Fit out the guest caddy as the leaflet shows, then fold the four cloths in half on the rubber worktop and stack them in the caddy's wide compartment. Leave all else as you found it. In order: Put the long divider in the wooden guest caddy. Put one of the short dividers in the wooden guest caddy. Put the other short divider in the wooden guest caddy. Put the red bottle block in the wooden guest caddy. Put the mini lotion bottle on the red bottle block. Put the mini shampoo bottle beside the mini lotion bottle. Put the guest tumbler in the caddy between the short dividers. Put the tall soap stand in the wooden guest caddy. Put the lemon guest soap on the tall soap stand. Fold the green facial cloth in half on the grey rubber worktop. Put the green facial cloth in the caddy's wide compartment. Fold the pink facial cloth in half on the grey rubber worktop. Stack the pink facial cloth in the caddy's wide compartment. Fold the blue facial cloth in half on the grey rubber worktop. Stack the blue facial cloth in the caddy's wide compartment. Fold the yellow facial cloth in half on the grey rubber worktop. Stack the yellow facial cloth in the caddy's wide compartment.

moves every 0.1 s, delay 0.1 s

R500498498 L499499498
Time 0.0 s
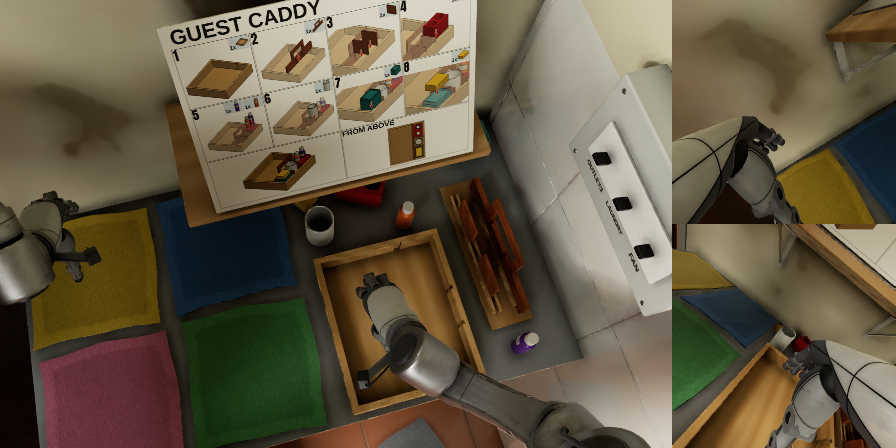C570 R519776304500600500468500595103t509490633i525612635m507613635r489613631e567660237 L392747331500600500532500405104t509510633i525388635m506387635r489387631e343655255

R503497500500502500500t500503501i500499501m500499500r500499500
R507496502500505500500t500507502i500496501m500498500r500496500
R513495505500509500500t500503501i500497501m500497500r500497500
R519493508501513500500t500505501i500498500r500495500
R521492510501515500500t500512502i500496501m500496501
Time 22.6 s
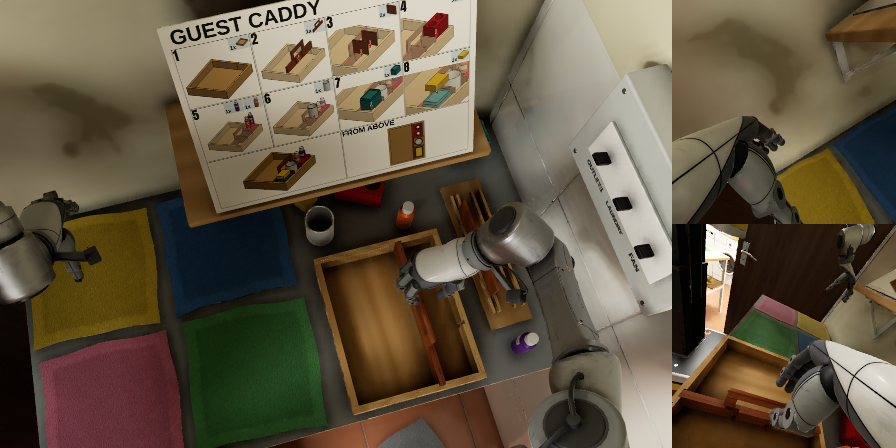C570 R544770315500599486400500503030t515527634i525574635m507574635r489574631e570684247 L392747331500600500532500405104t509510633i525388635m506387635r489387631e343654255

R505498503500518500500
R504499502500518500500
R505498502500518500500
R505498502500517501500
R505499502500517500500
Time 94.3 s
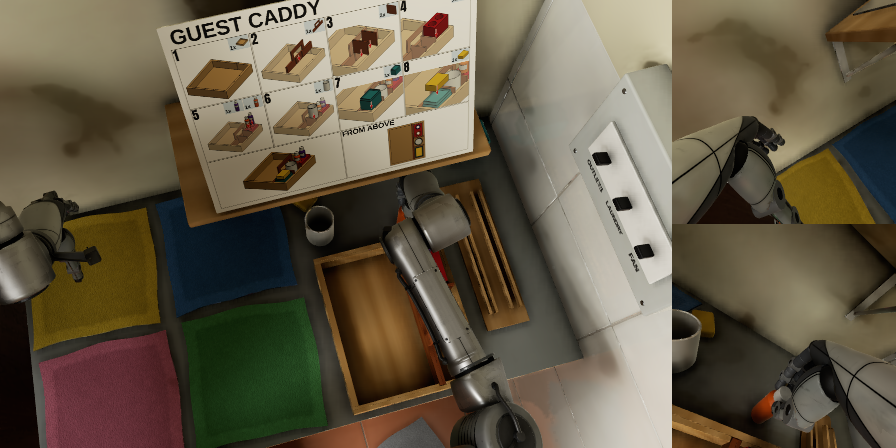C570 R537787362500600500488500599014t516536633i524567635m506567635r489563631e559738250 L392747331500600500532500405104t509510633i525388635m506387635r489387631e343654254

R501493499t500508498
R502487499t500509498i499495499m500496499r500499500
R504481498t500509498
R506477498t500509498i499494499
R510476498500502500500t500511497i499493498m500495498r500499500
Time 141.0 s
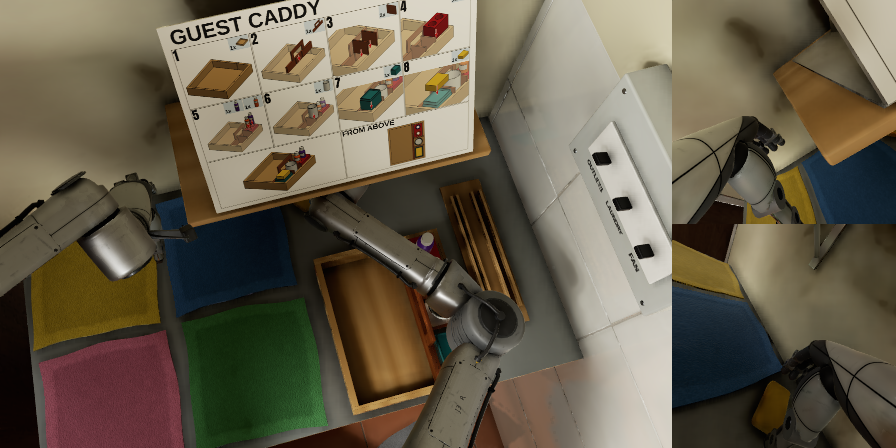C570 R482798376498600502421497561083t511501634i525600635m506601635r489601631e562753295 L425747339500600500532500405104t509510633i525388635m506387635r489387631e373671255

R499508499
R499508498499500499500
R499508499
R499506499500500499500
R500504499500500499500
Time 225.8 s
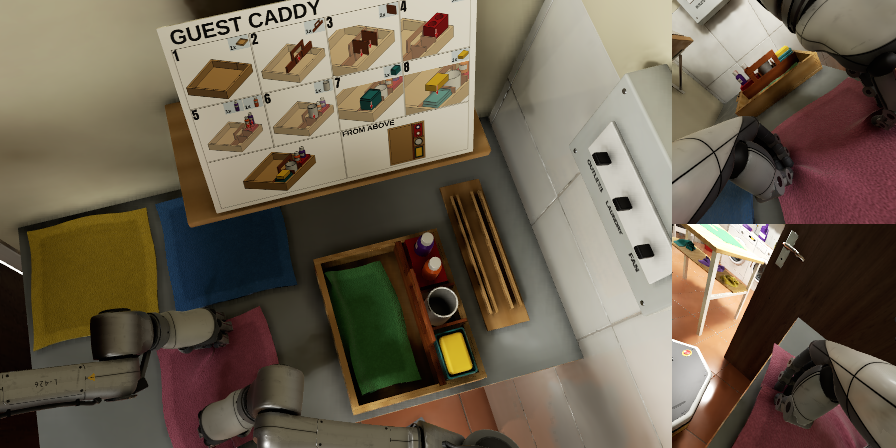C570 R453805258497600499405496469000t518546630i524563634m506562634r489562632e559757240 L440805298502600501405502470000t519451630i524436634m506434634r489437632e354704253

Rt501518492i498486495r500498500 Lt501484493m500508497r500501500
Rt501518492r500498500 Lt501484493i499514495
Rt501518492 Lt501484493r500501500
Rt501519492m499494498 Lt501484493r500501500
Rt501519492i498485495r500499500 Lt501484492m500508497
Rt501519492 Lt501483492r500501500
R501498499t501519491i498484494m500493497r500498500 L501498499t501483492
R501493499t502520491 L501493499t501483492i498515495
R501486499t502520491m500493497 L501485498t501483492
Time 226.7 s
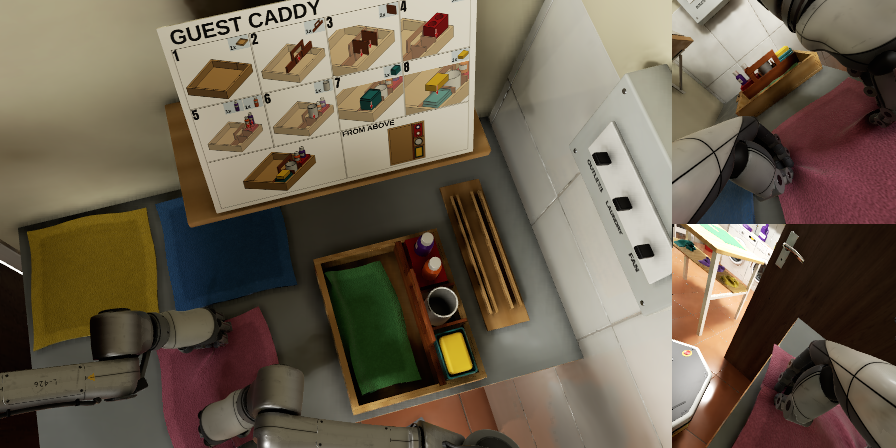C570 R453805258497600499405496469000t518546631i524563635m506561634r489559632e559757240 L440805298502600501405502469000t519451630i525436635m506435635r489439632e354703254

R501479499t502520491 L502478498t501483492m500508497r500501500
R501475499t502520491 L502475498t501482492m500508497
R501474500t502520491 L502474499t501482492i498515494
R502474500t502520491i498483494 L503474500t501482492m500508497r500501500
R502474500500501500500t502520491 L503474500t501482491i498516494m499509497r500501500e506475501
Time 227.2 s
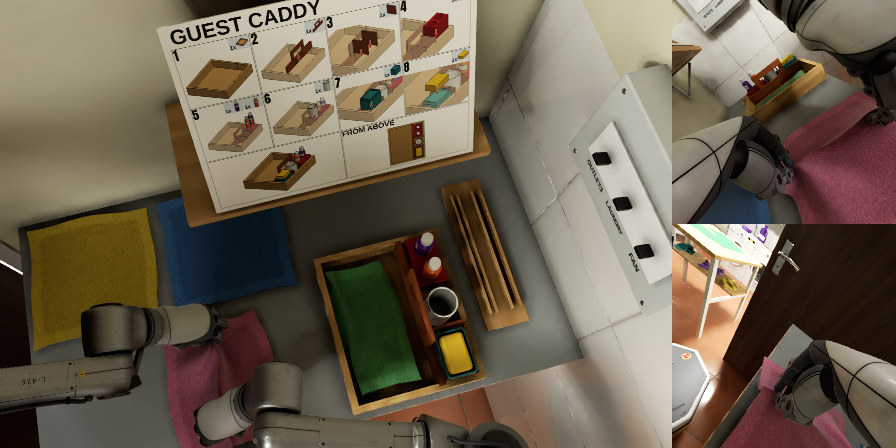C570 R453794258497600499405496469000t518547631i524563635m506561634r489558632e560752243 L440794298502600501405502470000t519451631i525436635m507436635r489440632e354694252

R502474501t502521491m500493497r500499500 L504474500t501481491
R504474501t502521490i498483493m500492497 L506473500t501481491r500501500
R506475501500501500500t502522490 L507475501500501501500t501481491m500509496
R506478502t502522490r500499500 L509478502t502480491i497516494r500501500
R510481503500501500500t502522490i497483493m499492496 L513481503500501500500t502480491
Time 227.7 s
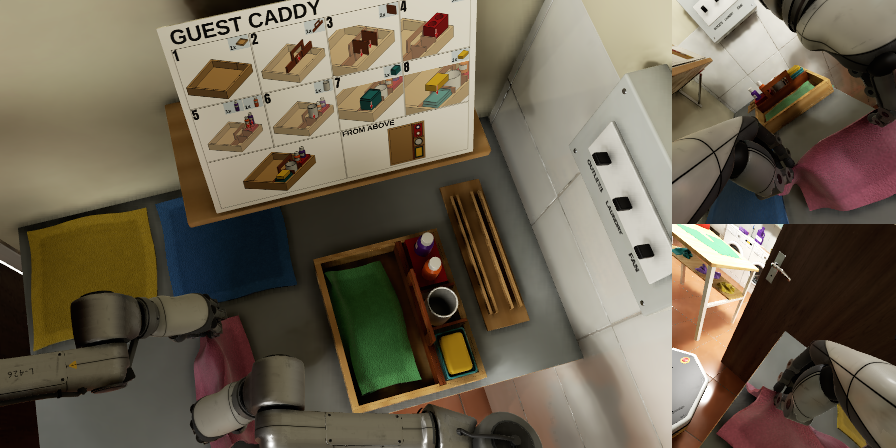C570 R455779259497600499405497470000t518547632i525563635m507561635r489557632e563743247 L442779300502600501405502470000t519451631i526437635m506437635r489442632e356681252

R516484505500502500500t502522490r500499500 L519483505500502500500t502480490m500510496
R521486507500502500500t502522490 L525486507500503500500t502480490i497517493r500501500e522494514
R526489508500502500500t502522490 L530489508t502480490
R526493508t502522489 L530492509500501500500t502480490
R524497507499501500500t502522489 L526497508500501500500t502480490
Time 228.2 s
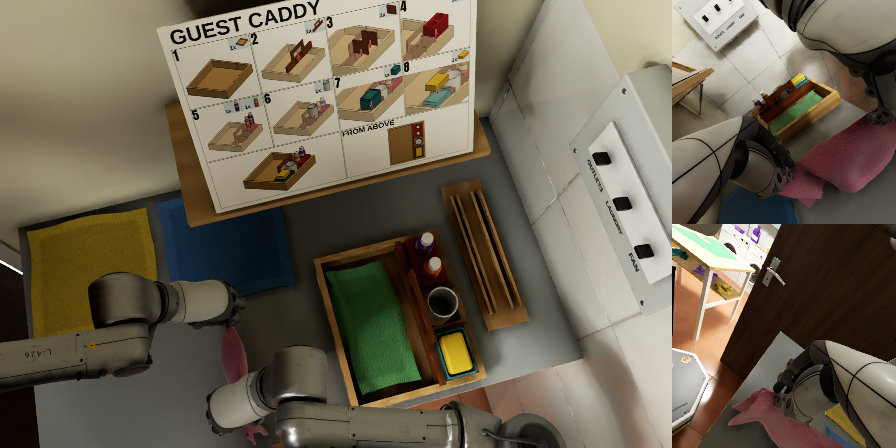C570 R465772263496600500404496474000t518547632i526563636m506561635r489556632e572738245 L454772304502600500404502473000t519451632i526437636m506437636r489443632e366678258

R521500507t502522489 L522501506t502480490
R521503507t502522489 L521503506t502480490
R518505506t502522490 L518504506t502480490
R514505504t502522490 L514504503t502480490e516504509
R509503502t502522489i496482493m500491496r500499500 L509503501t502480490
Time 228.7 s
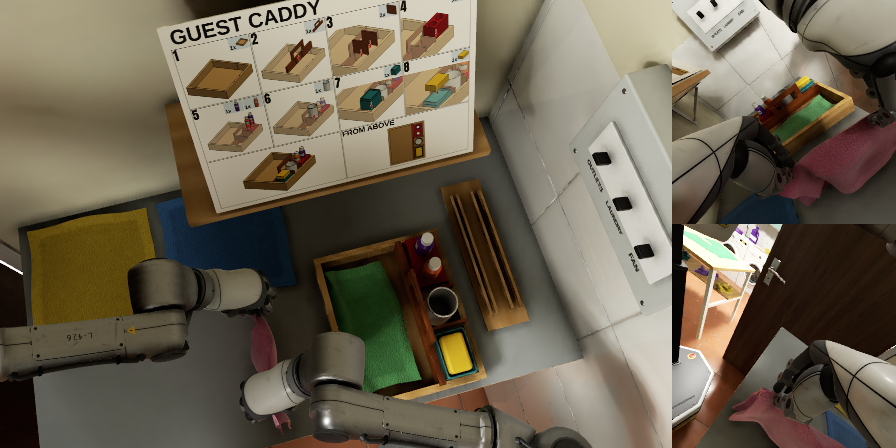C570 R475773267496600498403496474000t518547632i526563636m506561635r489556632e579738241 L465773308502600500403502474000t519451632i526437636m506437636r489443632e374680263

Rt502522489 Lt502480490
Rt502522489 Lt502480490
Rt502522489m499491496 Lt502480490
Rt502523489 Lt502480490
Rt502523489 Lt502480490
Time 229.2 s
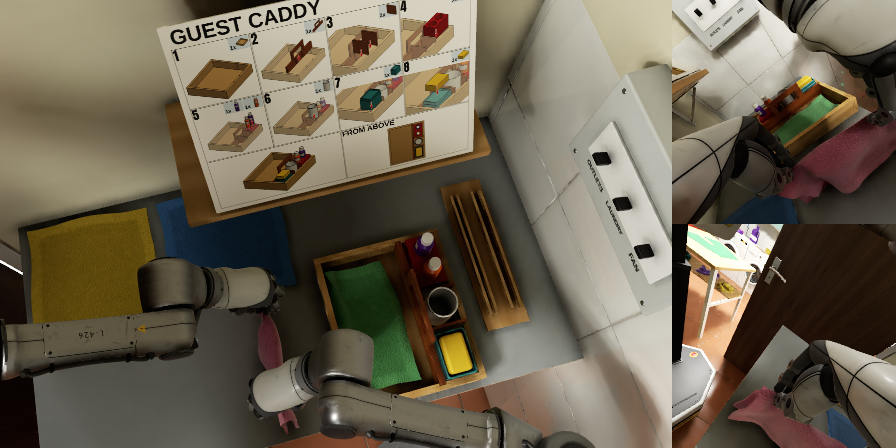C570 R478774268497600498403496474000t518547632i524563636m507560635r489555632e580738240 L467774309502600500403502474000t519451632i526437636m506437636r489443632e376680264

Rt502523489 Lt502480490
Rt502523489i498481492 L499500499t502480490
Rt502523489 Lt502480490
Rt502523489 Lt502480490
Rt502523489 Lt502480490
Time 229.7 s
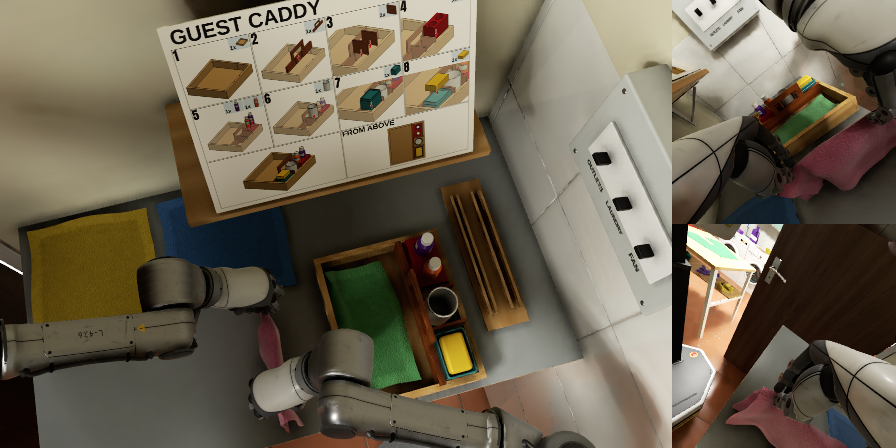C570 R478774268497600498403496474000t518547632i524563636m507560635r489555632e580738240 L467774309502600500403502474000t519451632i526437636m506437636r489443632e376680264

Rt502523489 Lt502480490
Rt502523489 Lt502480490
Rt502523489 Lt502480490
Rt502523489 Lt502480490
Rt502523489 Lt502480490
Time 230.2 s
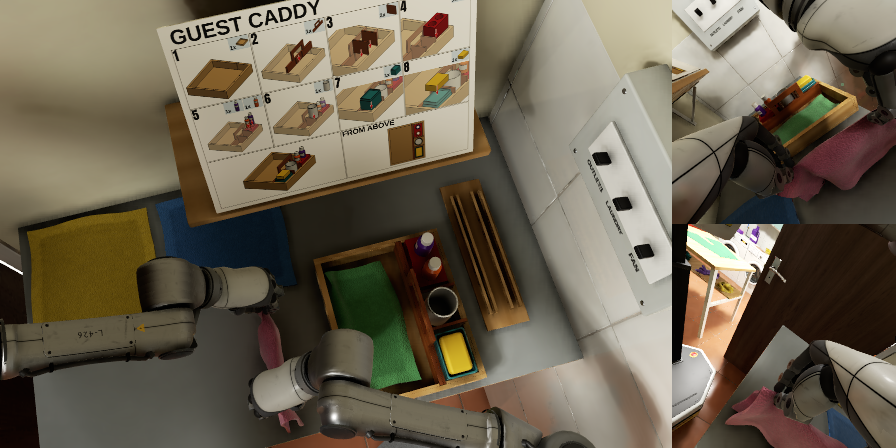C570 R478774268497600499403496474000t518547632i524563636m507560635r489555632e580738240 L467774309502600500403502474000t519451632i526437636m506437636r489443632e376680264

Rt502523489 Lt502480490
Rt502523489 Lt502480490
Rt502523489 Lt502480490
Rt502523489 Lt502480490
Rt502523489 Lt502480490
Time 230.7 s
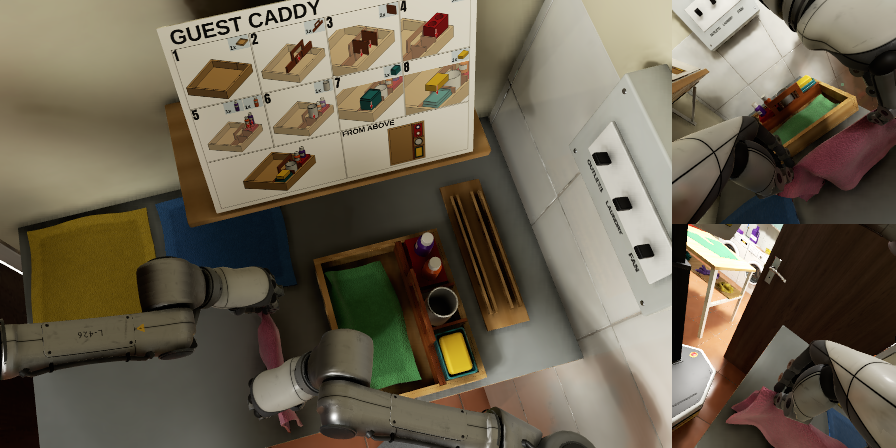C570 R478774268497600498403496474000t518547632i524563636m507560635r489555632e580738240 L467774309502600500403502474000t519451632i526437636m506437636r489443632e376680264

Rt502523489 Lt502480490
Rt502523489 Lt502480490
Rt502523489 Lt502480490
Rt502523489 Lt502480490
Rt502523489 Lt502480490
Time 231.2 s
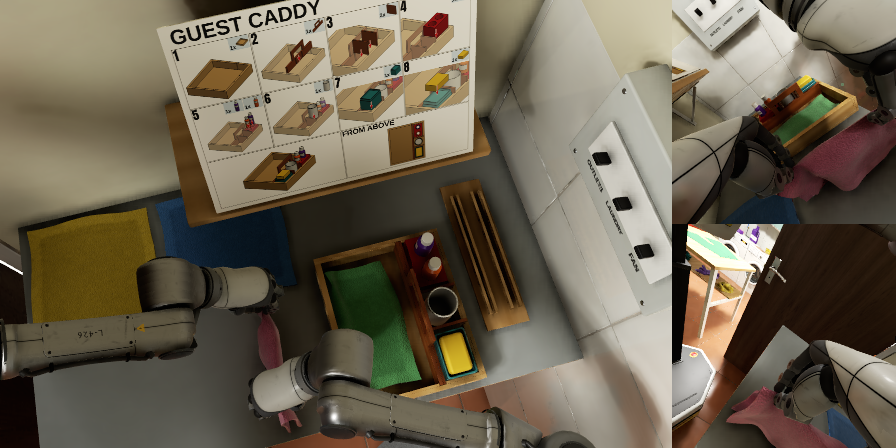C570 R478774268497600498403496474000t518547632i524563636m507560635r489555632e580738240 L467774309502600500403502474000t519451632i526437636m506437636r489443632e376680264

Rt502523489 Lt502480490
Rt502523489 Lt502480490
Rt502523489 Lt502480490
Rt502523489 Lt502480490
Rt502523489 Lt502480490
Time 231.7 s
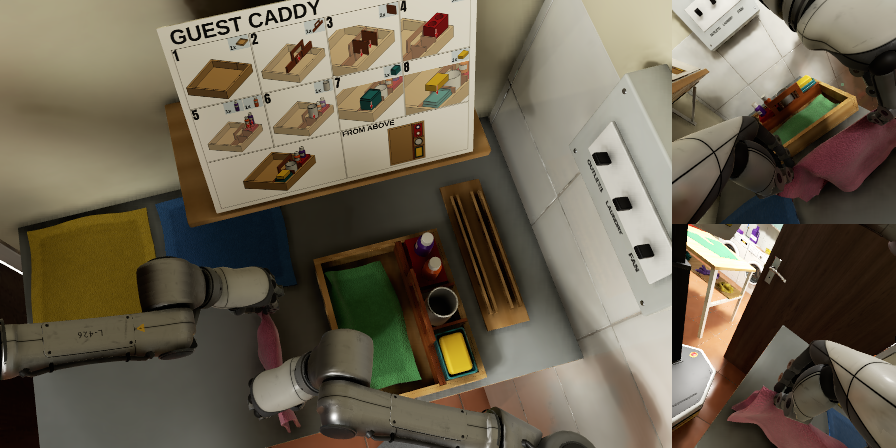C570 R478774268497600498403496474000t518547632i524563636m507560635r489555632e580738240 L467774309502600500403502474000t519451632i526437636m506437636r489443632e376680264

Rt502523489 Lt502480490
Rt502523489 Lt502480490
Rt502523489 Lt502480490
Rt502523489 Lt502480490
Rt502523489 Lt502480490
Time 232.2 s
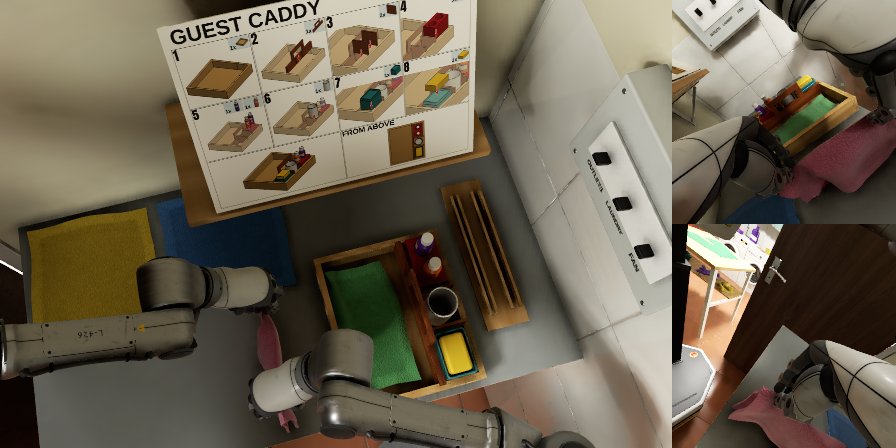C570 R478774268497600498403496474000t518547632i524563636m507560635r489555632e580738240 L467774309502600500403502474000t519451632i526437636m506437636r489443632e376680264

Rt502523489 Lt502480490
Rt502523489 Lt502480490
Rt502523489 Lt502480490
Rt502523489 Lt502480490
Rt502523489 Lt502480490
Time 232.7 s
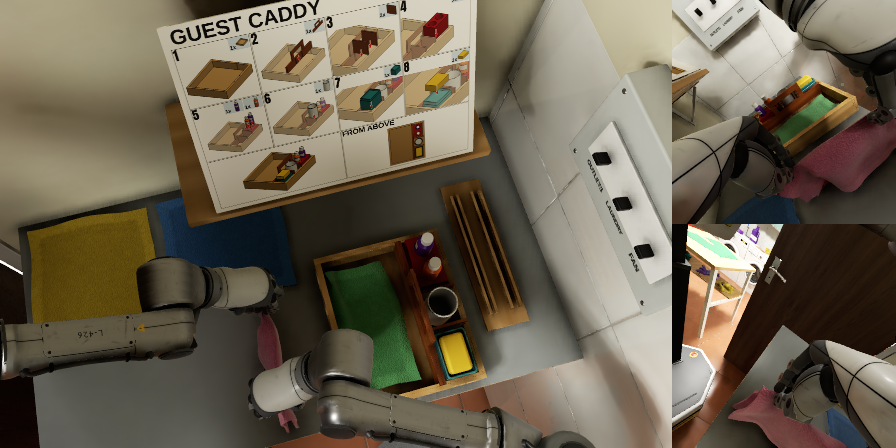C570 R478774268497600498403496474000t518547632i524563636m507560635r489555632e580738240 L467774309502600500403502474000t519451632i526437636m506437636r489443632e376680264

R500500498t502523489 L500500498t502480490
R500503498t502523489 L500502499t502480490
R500506497t502523489 L499506500t502480490
R498509496t502523489 L497509500t502480490
R495510495t502523489 L494510499t502480490
R490510495t502523489 L490510497t502480490
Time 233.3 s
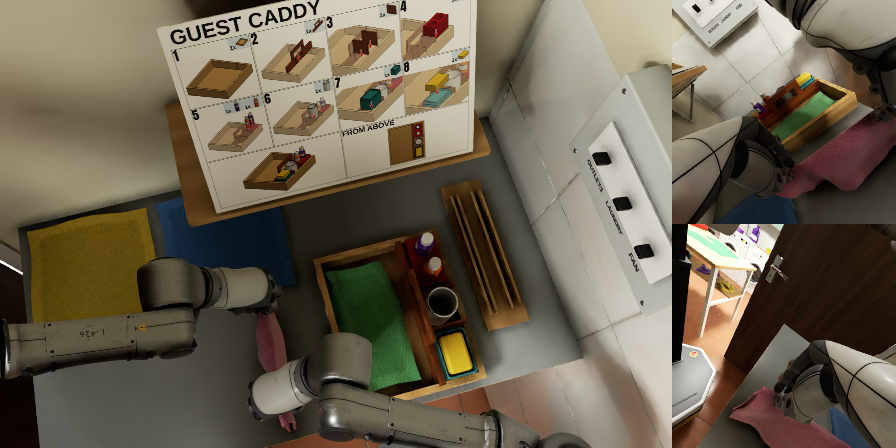C570 R477778266497600498403496474000t518547632i524563636m507560635r489555632e580740240 L465778310502600500403502474000t519450631i526437636m506440634r489443632e375683264

R487511495501500500500t502523489 L487511495t502480490i496517493
R485511494t502523489 L485511494t502480490
R484511494501500499500t502523489 L484511494t502480490
R483511494t502523489 L483512493501500499500t502480490i497518493r500501500
R483512494500500499500t502523489 L483513493501500498500t502480490i498518493m500506497
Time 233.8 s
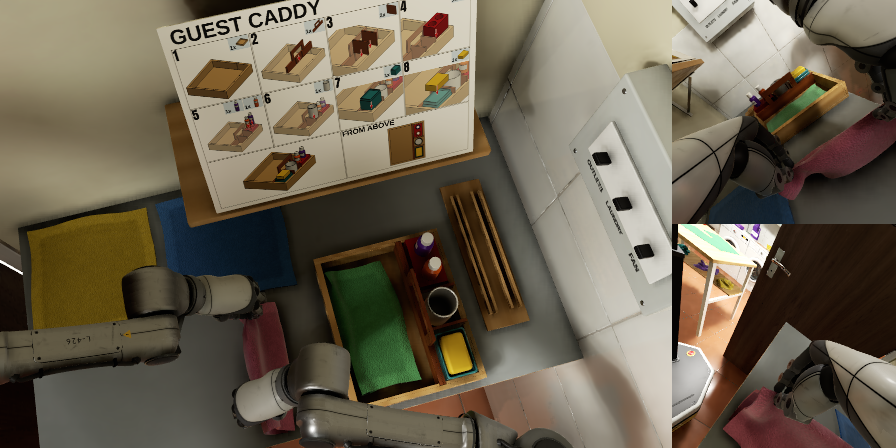C570 R469783264498600499403497474000t518547632i524563636m507560635r489555632e575744241 L458784308502600500403502474000t519450631i524437636m506441634r489443632e371686262

R483514494500500498500t502523489 L483514493500500498500t502480490e490510496
R483515494501500498500t502523489 L484515493500500498500t502479490m500506497e491509496
R484516494502501498500t502523489 L484516494501500498500t502480490e492512497
R485517494501500498500t502523489 L485517494501500498500t501485493m500503499
R485516495501500498500t502523489 L486517493501500498500t501486493
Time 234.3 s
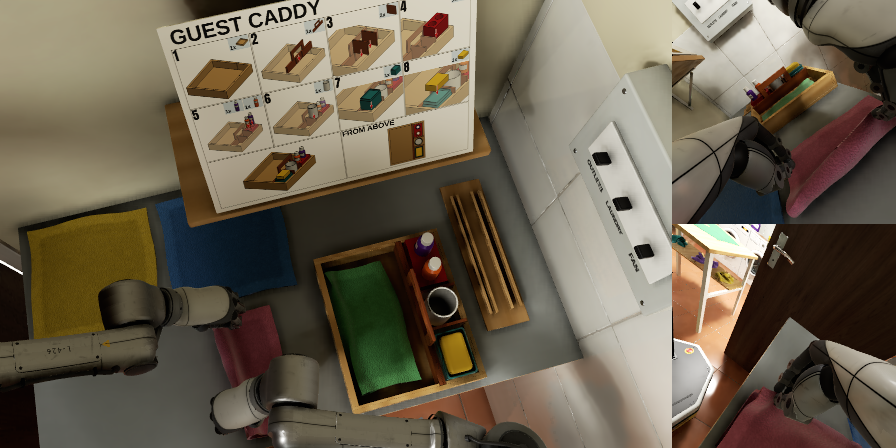C570 R460792262502600500403502475000t518547632i524563636m507560635r489555632e566749243 L448792305507600502404507475000t520444629i526439635m506445632r489444631e364690259

R485516495501500497500t502523489 L486516493501500497500t498511505i499503500m501497503r500503500
R486515495501500497500t502523489 L486515493501500497500t498510505i499505500m501500503r500501500
R487514495502500497500t502523489 L487514494501500497500i499506499
R490512495502500497500t502523489 L491512495501500497500t499502501i498506498m500499500
R493509497501500497500t502523489 L494509495501500497500t500498500i498507498m500500499r500503500
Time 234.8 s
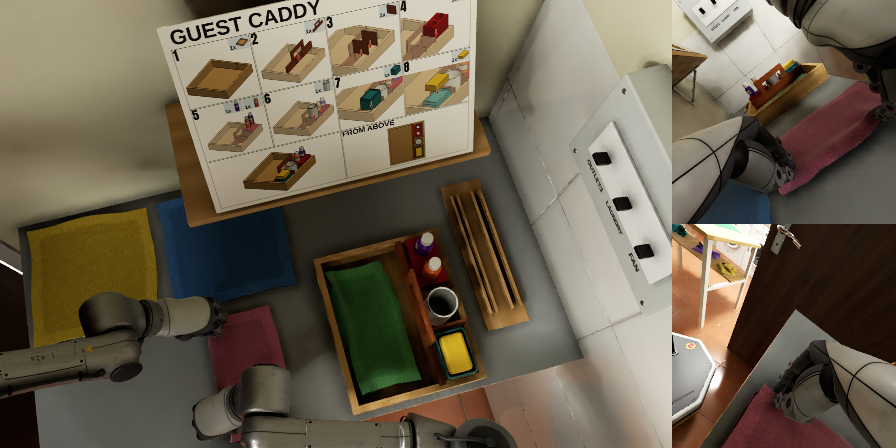C570 R452801260508600502404508474000t518547632i524563636m507560635r489555632e556753244 L440801303512599503404513475000t518451633i526440636m507446635r489445631e356699255

R497505498t502523489 L498505497t501486494i497512495m499503498
Rt502523489 Lt502477489i496518492m499506497
Rt502523489 Lt503476487i496519491m500506497
R501499499t502523489 L502499498t502477488i496519492m500505498
Rt502523489 Lt502478489
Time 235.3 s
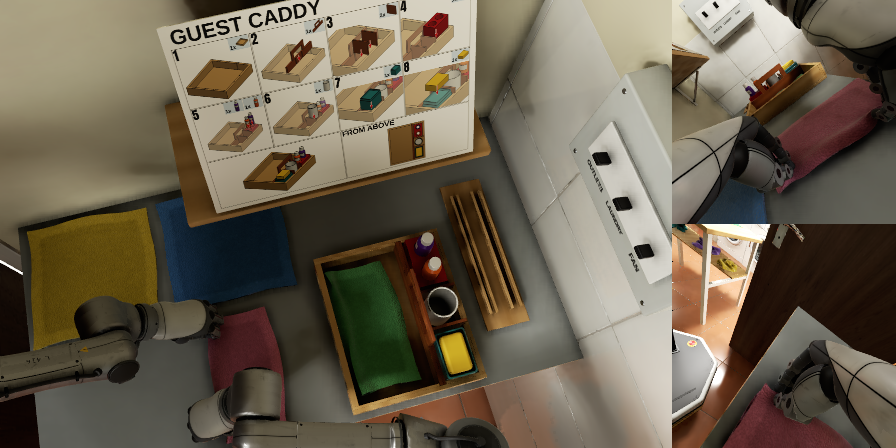C570 R451803260510600502404510474000t518547632i524563636m507560635r489555632e553754244 L439803303515599504404515475000t519447632i525440636m506449632r489448631e354703253

Rt502523489 Lt502479489
R500499499t502519491i498484493m499493496r500501500 L500498498t501483491i499518492m500500499r500499500
R499499498t500509497i499489497m499496499r500503500 L499498498t500494497i501512495m500497501r500496500
R498499498t499494501i500499499m500503500r500508500 L498499497t498508502i500504498m501492503r500493500
R497498498t498490502i500502500m500505500r500508500 L498499497t498513503i499499499r500495500
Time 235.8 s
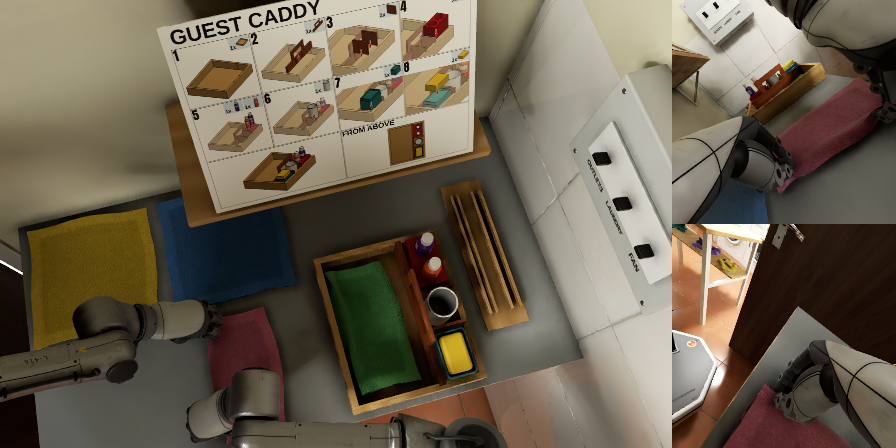C570 R450803259510600502404510474000t518546633i525563636m506560635r489557632e553754244 L439803303515599504404515475000t519447632i526440636m506449632r489446631e353703252

R497498498t498490502r500507500 L498498497t497514503i499500500m500491503r500494500
R497498498t498489501i500506500m500506500r500507500 L499498497t497517502i500497499m500492501r500493500
R499495498t499491500i500507500m500507500r500508500 L500495498t498513501i500493500m500490501r500492500
R500493499t499494500 L501492498t498510500i500490500m500489500r500489500
R501492499501500500500 L501491498t499505500
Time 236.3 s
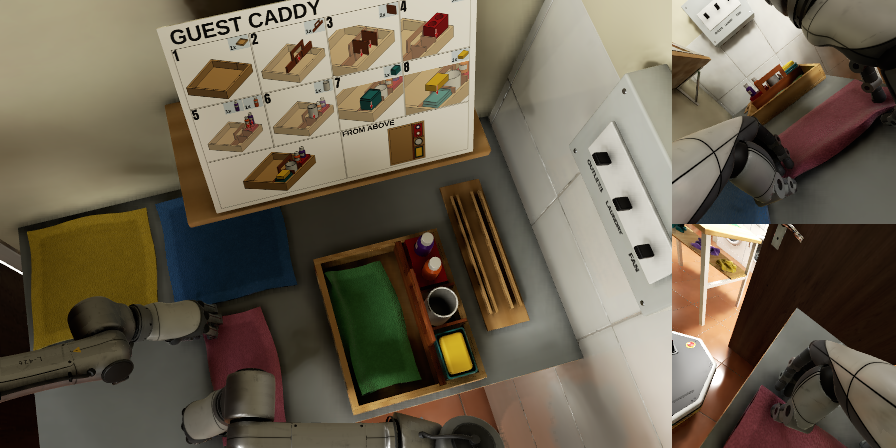C570 R448802259510600502404510475021t515532634i524569635m506569635r489570632e551754245 L437802302515599504404515475015t516467635i525435635m506436635r489435631e351703251

R501492498 L501492498m500495500
R501494498 L501494498
R500497499
hold
R501499499 L502499499
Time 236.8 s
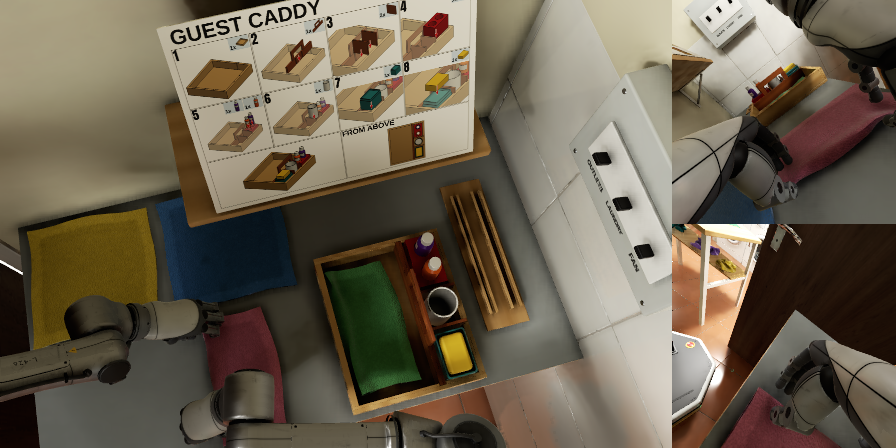C570 R448799259510599503404510475025t515530634i524571636m506571635r489572632e551752246 L437799302515599504404515475025t515470635i525429636m506429635r489429631e351701250

hold
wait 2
L502498498
hold
hold
L502499498
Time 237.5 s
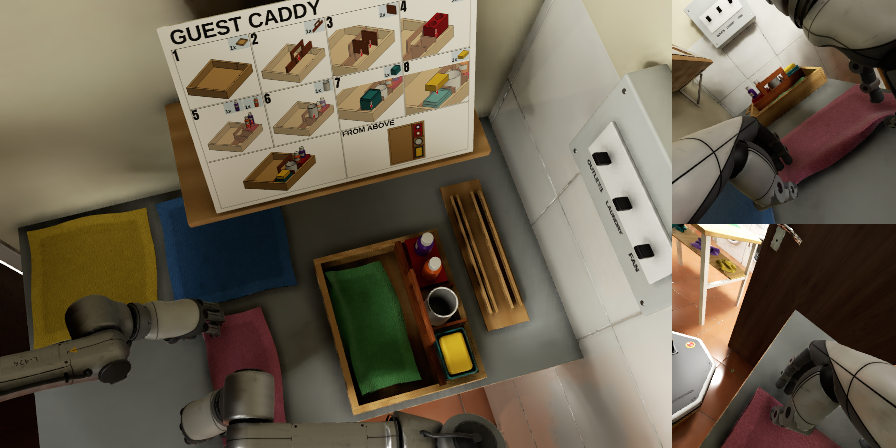C570 R448799259510599503404510475025t515530634i524571636m506571635r489572632e551752246 L437799302515599504404515475025t515470635i525429636m506429635r489429631e351701251

R501501499 L502501498
R502503499 L502503498
R502506499 L502506498
R502507499 L503507498
R502508498 L503508498
R503507498 L503508498
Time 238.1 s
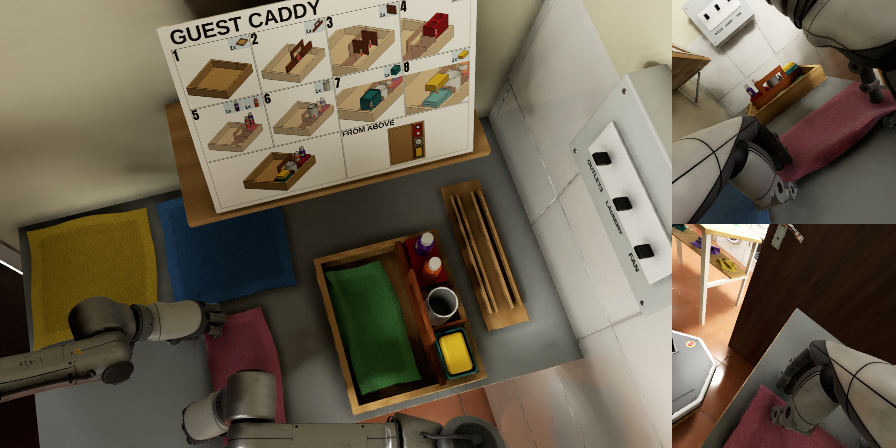C570 R449802259510599503404510475025t515530634i524571636m506571635r489572632e552754244 L438802302515599504404515475025t515470635i525429636m506429635r489429631e352703252

R503506499 L502506497
R502504499t500503500i500498500m500499500r500498500 L502504498t500498500i500502500m500502500r500502500
R502502499t500504499r500495500 L503502499
R503501499t501509498i500495499m500498500r500494500 L504502499t501496500i500502500e505502504
R504500500t501503500i500497500m500498500r500498500 L504502499t501496499r500504500e505502504
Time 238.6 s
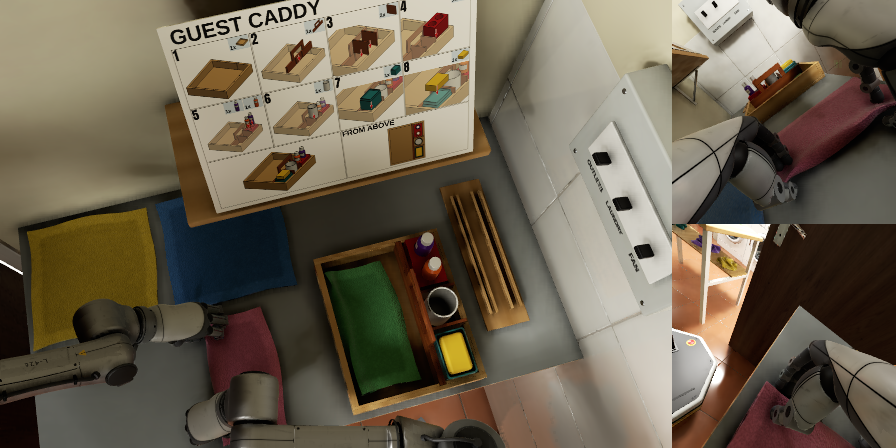C570 R450805259510599503404510475023t515531634i524569636m506570635r489570632e552755244 L438804302514599504404515475024t515471635i525430636m506430635r489430631e353705252

R504500500t500503500i500498500m500499500r500498500 L504502499t501490498i500504499m500502500r500506500e502503502
R503500500t501511497i499494498m500497499r500497500 L504501499t502481495i499509498m500504499e503506502
R503500500t502521493i499487496m500494498r500496500 L505501499500500499500t502480494i499510497e501504501
R503500499t503527489i498485494m500492497 L504500499t502477491i498513495m500506498r500502500e504503503
R503499499t502521491m500493498r500498500 L503499498t502480491i499513495m500506498r500502500e504502503
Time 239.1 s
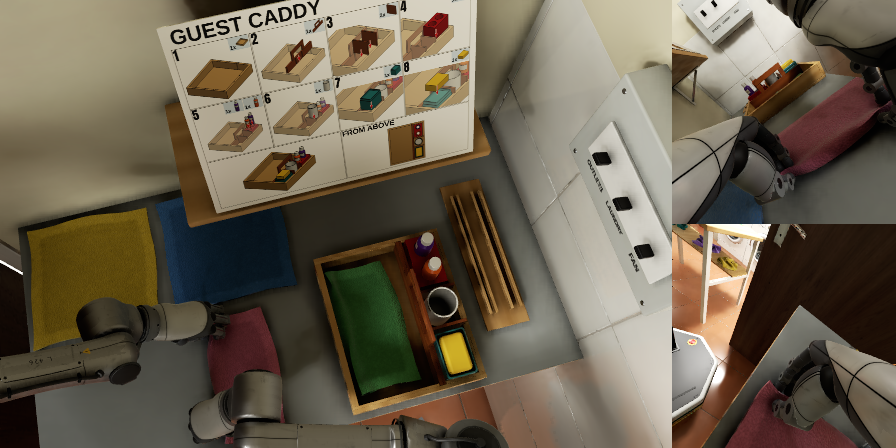C570 R451805259510599503404510475006t517542632i524561634m506567634r489564632e553755243 L440805302515599504404515475004t518456632i524437634m506435634r489436631e354704253

R502499499t501520491i498488495r500498500 L503499498t501480491e503504502
Rt501519491m500496499 Lt501481491r500502500e501503501
Rt501520492r500498500 Lt501480491i498513495m500505498r500502500
Rt502520491i499486495 Lt502480491
Rt502520491m500495498r500498500 Lt502480491
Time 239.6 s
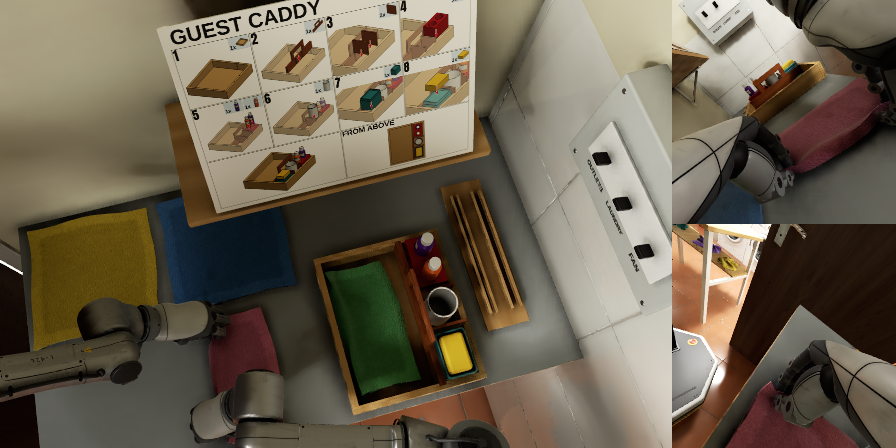C570 R451805259510599503404510475001t518545631i524562634m507562633r489562632e554755243 L440805302515599504405516475001t518455631i525438634m507437634r489439631e355703254

Rt502520491i498485495r500498499 Lt502480491i497514495m499506498r500501500
Rt502520491 Lt502480491
Rt502521491r500498500 Lt502479491r500501500
Rt502521490i498485494m499494498 Lt502479491i498514495r500502500
R502496499t502521490 L503497498500500501500t502478490e502499502
R503491499500500501500t502521490i498484494 L503491498500500502500t502478490i498515494m500506498e504492503
R505483500499500503500t502522490 L506483499500500503500t502478490e507484505
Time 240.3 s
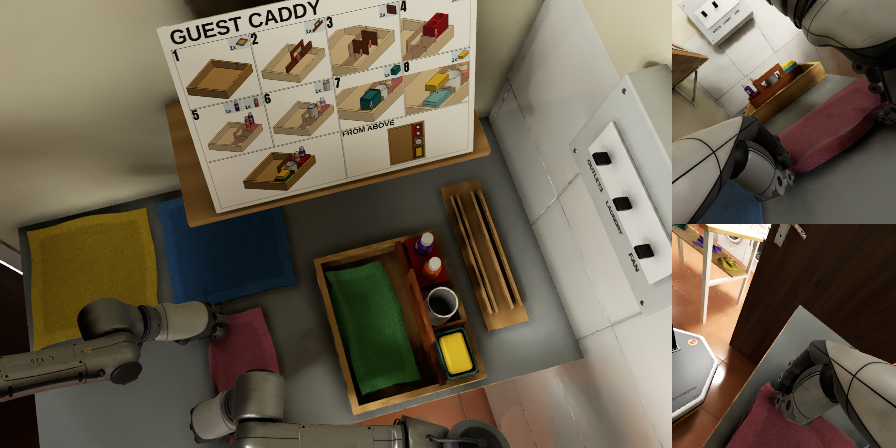C570 R452804259510599503404510474000t518545632i524561635m506561633r489559632e554754244 L440804302515599504404515475000t518455632i524438635m506438634r489441632e355703254

R506476501499500504500t502522490r500499500 L508475500499500504500t502478490e510475506
R508471501499500505500t502522490i498484494m500494498 L510470499499500505500t502478490r500501500e510474505
R509469501498500504500t502523490 L510468499499500504500t502478490i498516494m500506498e508478503
R510467502499500503500t502523490 L511467500499500504500t502478490e506479501
R511465502499500503500t502524489i498483493m500494497r500499500 L513465501499500503500t502477490e508480502
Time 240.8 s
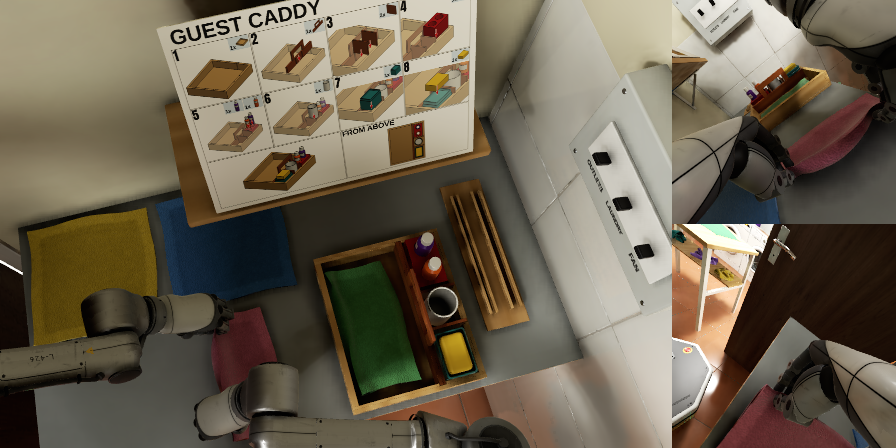C570 R455790260502600501403502474000t518545632i524561635m506561634r489557632e561748245 L444790303508600502404508475000t518455632i524438635m506439634r489442631e359687256

R514465502499500503500t502524489m500493497 L515465501499500503500t502477489m500507497r500501500e509480502
R516467503499500503500t502524489r500498500 L517466502499500503500t502476489i498516493e510483503
R519470504499500503500t502523489 L520469503499500503500t502476489
R521473505t502523489i495483493 L522473505t502477489i497517493
R525476508t502523489 L526475507500500501500t502477489
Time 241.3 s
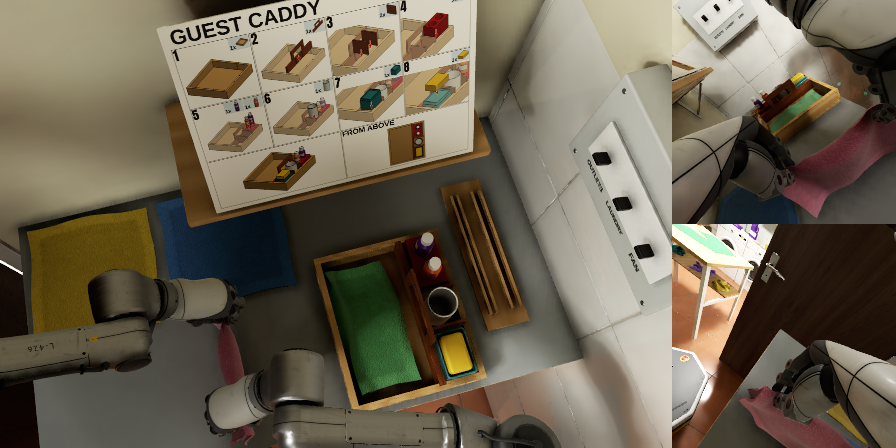C570 R462773262497600500403497474000t518546632i527560635m507561634r489556632e569741245 L451773305502600500403502475000t518454632i526439635m507439635r489443631e364678257

R530477510t502524489 L530477509t502477489
R535479511t502524489 L535478511t502477489
R538481511t502524489 L538481511t502477489e532495514
R538485512t502524489m499492497 L539485511t502477489
R537490512t502524489 L538489511t502477489
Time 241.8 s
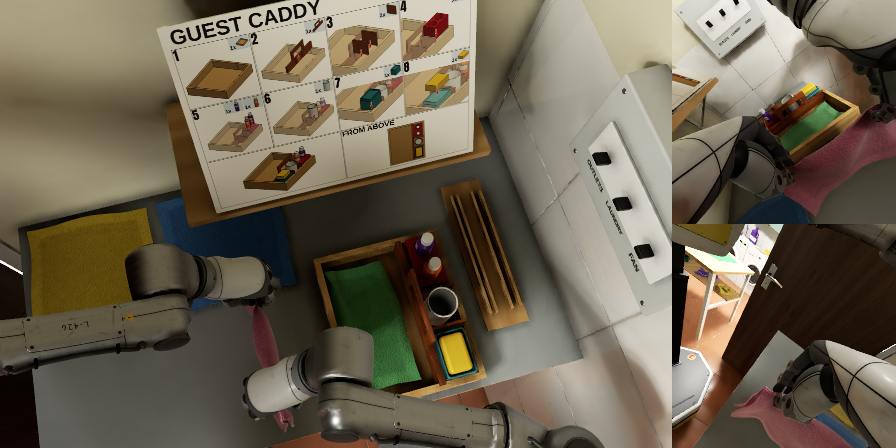C570 R481761269496600500403496474000t518546633i525561636m507561635r489555632e584730241 L470761311501600500403501475000t518454632i525439635m507439635r489443631e380674263

R536494512t502524489i497482493 L536493511t502477489
R534497512t502524489 L534497512t502477489
R534498512t502524488r500499500 L534498512t502477489e534509512
R535499513t503525488m500492496 L535498512t502477489e537508511
R535499513t503525488i495482492 L535498512t502477489
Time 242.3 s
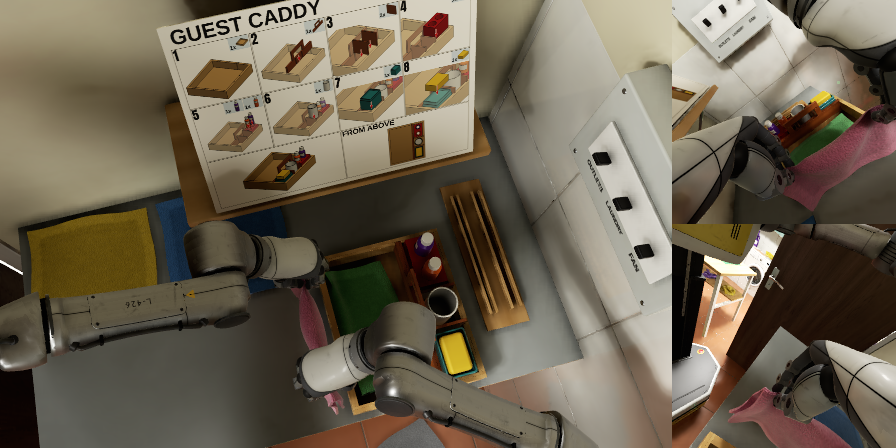C570 R501758276496600500403496474000t518546633i527560636m506560635r489555632e595727233 L490758318501600500403501475000t518454632i525439635m507439635r489443631e398677270

R534499513t503525488 L534499512t502477489
R532499512t503525488 L532499512t502477489
R530499512t503525488 L530499512t502477489
R528499511t503525488i497481492 L528499510t502477489
R526499509t503525488 L526499509t502477489e532513501
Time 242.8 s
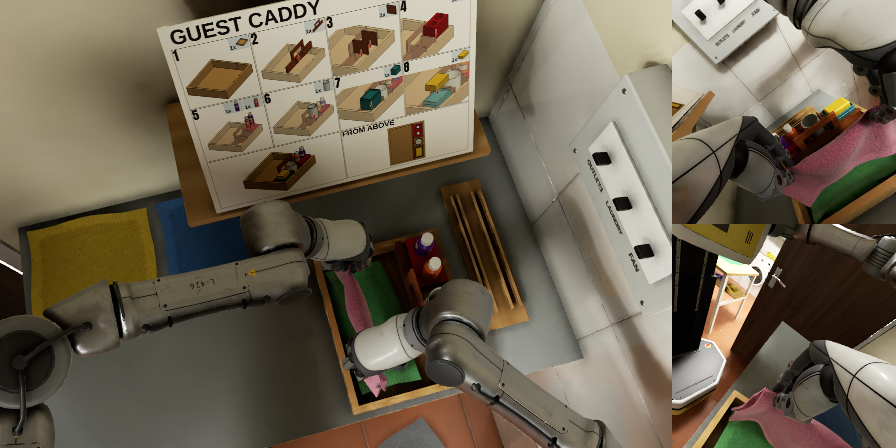C570 R520758283496600499403496474000t518546633i525561636m506560635r489555632e601725228 L509758326501600499403501475000t518454632i525439635m507439635r489443631e416684273

R524500507t503525488 L523500507t502477489e531511500
R522502506t503525488 L521502506t502477489
R520504506t503525488 L520504505t502477489
R518506505t503525488 L518506504t502477489
R515507503t503525488 L514507503t502477489
